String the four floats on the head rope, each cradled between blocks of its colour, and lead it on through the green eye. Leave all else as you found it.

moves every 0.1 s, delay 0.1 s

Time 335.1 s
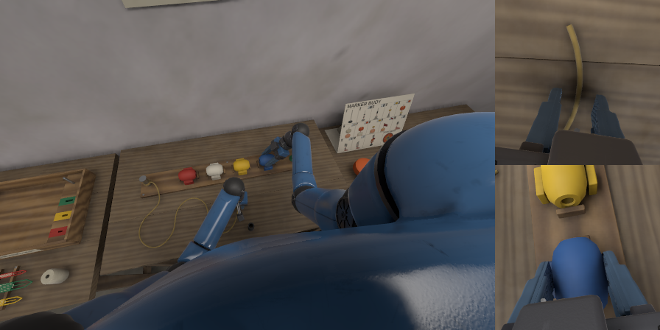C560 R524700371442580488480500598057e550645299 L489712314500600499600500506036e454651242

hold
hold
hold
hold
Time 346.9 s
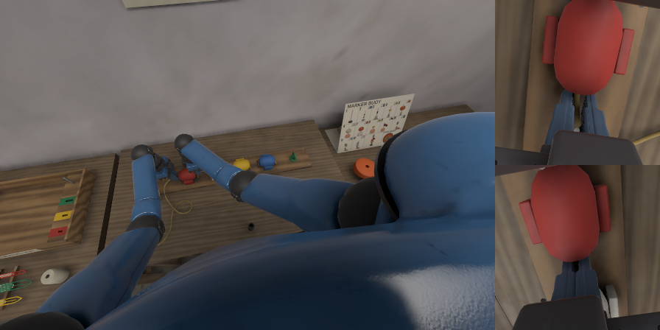C560 R440702354500600498480502598005e500628304 L412705349522597504517500401013e428637273

R500500500
hold
hold
hold
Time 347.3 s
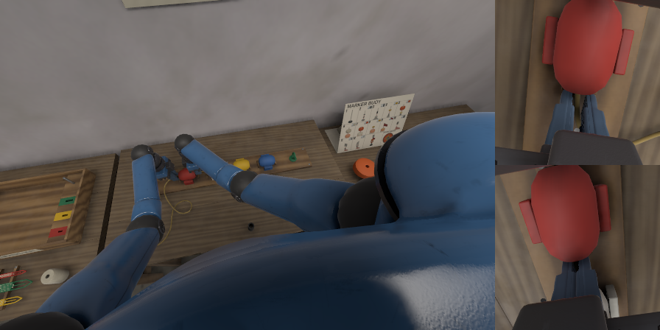C560 R440702355500600499480501598005e500628304 L412705349522597504517500401013e428637273

hold
hold
R501500500500500499500 L499500499500499498500
R503501500501500494500 L496504498503491489500
R504501500502500490500 L491506497505484482500
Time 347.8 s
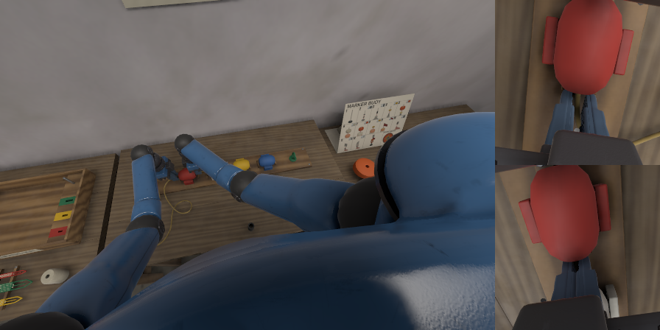C560 R441702355501600499481502598005e499628304 L412705349523597504517500401013e427637273

R505501500502500491500 L486506494502486491500
R506500501 L482504492498490505500
R508499501 L478503489494491514500
R509499501499500501500 L474502485491489519500
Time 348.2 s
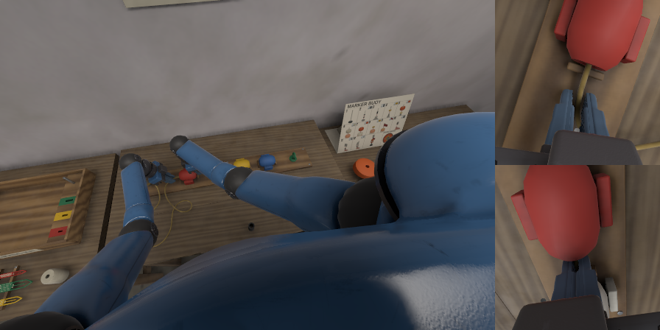C560 R443703355512599501481502598005e497625305 L407708347532594513537500407013e424638269

R508499501499500503500 L472501480491488519500
R506499502 L471502474491488516500
R503500500500500501500 L472501471494489510500
L476501472497491505487
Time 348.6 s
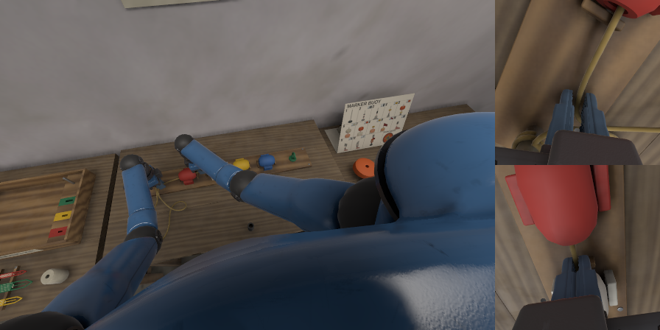C560 R445702355509600500481502598005e499628304 L393709338505600503552500415013e426641265

L487501484498495502500
L497500497
hold
hold
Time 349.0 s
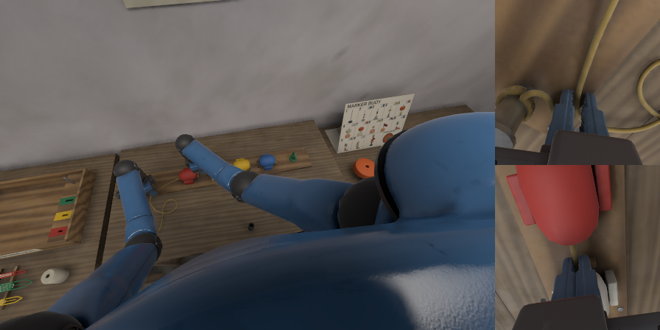C560 R446702356509600500481502598005e501629304 L388709331500600500560500420013e426643262

hold
hold
hold
hold
